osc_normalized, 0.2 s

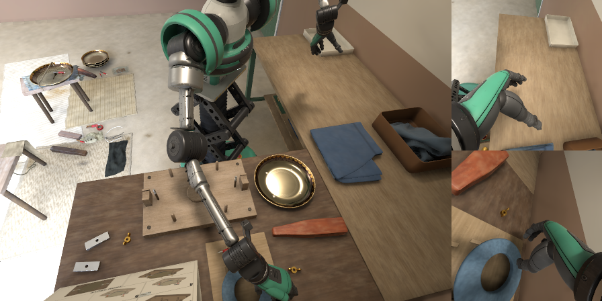R 558 -593 49, 14 -28 -95, 89 46 -1, 51, tips 15 14 124, 24 80 125, 6 82 125, -10 40 66, -21 39 59. L 364 374 247, 62 29 -73, 74 -52 43, 96, tips 15 12 123, 21 -106 124, 4 -106 125, -13 -107 122, -28 -104 102. Base. Camera 472 -731 796, -30 52 -80, 85 52 2

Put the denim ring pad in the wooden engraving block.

[-0.009, 0.020, -0.140, 0.000, 0.000, 0.000, -0.11, 0.000, 0.000, 0.000, 0.000, 0.000, 0.000, 0.000, 0.000, 0.000, 0.000, 0.000, -0.006, 0.000, 0.000, 0.000, 0.000, 0.000, 0.000, 0.000, 0.000, 0.000, -1.00, 0.000, 0.000, 0.000, 0.000, 0.000, 0.000, 0.000, 0.000, 0.000, 0.000, 0.000, 0.000, 0.000, 0.000, 0.000, 0.000, 0.000, 0.000]
